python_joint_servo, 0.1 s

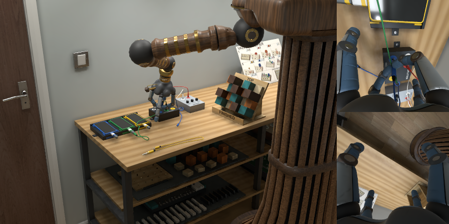R joints 100 83 -89 134 85 -96 -57, 411 -497 283, 0 0 -100, 0 100 0, 195, tips 0 -110 179, 109 0 179, 0 109 179, -109 0 179. L joints 72 82 -115 110 60 -64 -73, 621 428 70, 21 7 -98, 51 84 17, 3, tips 0 10 160, 119 0 176, 1 -13 162, -114 0 177. Torso joints 406. Base. Camera -1331 1165 938, 85 -34 -39, -38 -93 -1
right.servo_j([1.750, 1.441, -1.548, 2.332, 1.492, -1.676, -0.995])
right.gripper.move(0.195)
right.move_thumb(0.000, -0.110, 0.179)
right.move_index(0.109, 0.000, 0.179)
right.move_middle(0.000, 0.109, 0.179)
right.move_ring(-0.109, 0.000, 0.179)
left.servo_j([1.248, 1.423, -2.010, 1.926, 1.041, -1.124, -1.271])
left.gripper.move(0.003)
left.move_thumb(0.000, 0.010, 0.160)
left.move_index(0.119, 0.000, 0.176)
left.move_middle(0.001, -0.013, 0.162)
left.move_ring(-0.114, 0.000, 0.177)
torso.move(0.406)
base.move(0.000, 0.000, 0.000)

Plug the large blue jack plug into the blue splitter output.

right.servo_j([1.750, 1.442, -1.547, 2.332, 1.493, -1.677, -0.994])
left.servo_j([1.247, 1.419, -2.014, 1.923, 1.042, -1.121, -1.273])
left.gripper.move(0.000)
left.move_thumb(0.000, -0.005, 0.148)
left.move_index(0.117, 0.000, 0.176)
left.move_middle(0.000, 0.014, 0.139)
left.move_ring(-0.115, 0.000, 0.177)
